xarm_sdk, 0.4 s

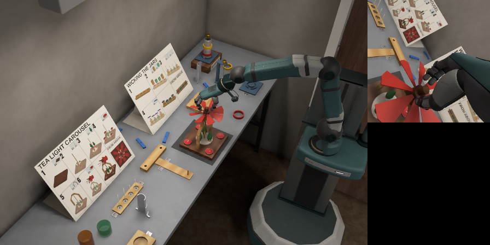R 245 -533 235, -6 -10 -99, 42 -91 7, 36, tips 15 21 125, 24 72 125, 6 72 125. Base. Camera 1517 -11 1477, -64 -32 -70, -46 89 1
arm.set_servo_cartesian([244.7, -533.3, 235.2, 176.2, 5.5, 24.4])
arm.set_gripper_position(318)
arm.move_thumb(14.9, 21.4, 124.6)
arm.move_index(23.8, 72.4, 125.4)
arm.move_middle(5.9, 72.4, 125.4)
base.move(0.0, 0.0, 0.0)

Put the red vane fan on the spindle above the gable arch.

arm.set_servo_cartesian([230.7, -526.2, 274.6, 174.0, 5.1, 22.4])
arm.move_thumb(14.8, 21.6, 124.6)
arm.move_index(23.7, 72.8, 125.4)
arm.move_middle(5.9, 72.4, 125.3)
base.move(-0.3, 0.0, 0.0)
